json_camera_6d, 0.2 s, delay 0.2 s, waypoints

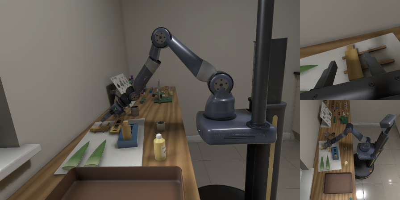R -267 105 1044, -76 63 14, -2 -23 97, 64. Base. Camera 1233, -8 -97 -24
{"arm": {"position": [-0.267, 0.105, 1.044], "rotation": [-0.650, -0.737, -0.188, -0.017, -0.234, 0.972], "gripper": 0.064}, "base": [0.000, 0.000, 0.000]}

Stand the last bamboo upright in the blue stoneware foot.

{"arm": {"position": [-0.292, 0.136, 1.050], "rotation": [-0.650, -0.735, -0.193, -0.019, -0.238, 0.971], "gripper": 0.064}, "base": [0.000, 0.000, -0.001]}
